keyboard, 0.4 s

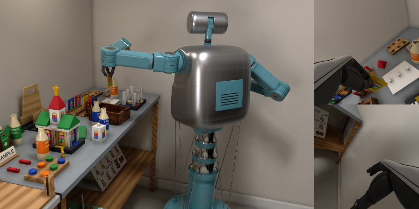R 495 664 2029, 4 100 -8, -49 9 87, 96, tips 15 -12 123, 21 106 124, 4 106 125. L -280 440 1905, 3 100 4, 98 -2 -18, 0, tips 15 -38 125, 21 -51 126, 5 -55 125. Base. Camera 664, 1 31 95, 100 -4 0

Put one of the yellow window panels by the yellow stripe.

L> d77 f2 w50 i1 q3
